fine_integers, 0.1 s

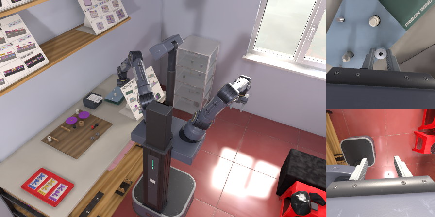R 297 -365 306, 0 0 -100, -1 -100 0, 62. L 344 610 59, 0 0 -100, 65 -76 0, 27. Base. Camera -1192 -511 1441, 69 33 -64, 46 -89 4
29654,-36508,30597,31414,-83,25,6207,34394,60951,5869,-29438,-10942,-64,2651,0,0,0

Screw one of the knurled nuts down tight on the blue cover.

29661,-36510,30594,31418,-83,36,6207,34395,61010,5578,-29586,-10413,74,1650,-2,4,-1
